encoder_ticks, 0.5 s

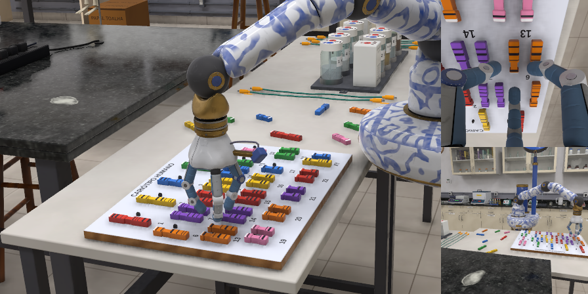R joints -68 60 -22 58 21 65 -12, 391 517 920, 1 0 -100, 50 86 0, 39, tips 0 -28 146, 23 14 146, -23 14 146. Torso joints 578. Base. Camera -128 1631 1506, 38 -85 -35, -92 -39 -5
1276,2734,1797,2706,2282,2788,1908,39,0,-28,146,23,14,146,-23,14,146,578,0,0,2048

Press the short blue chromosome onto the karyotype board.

1280,2657,1768,2876,2305,2711,1985,41,0,-28,146,24,14,146,-24,14,146,578,0,0,2048
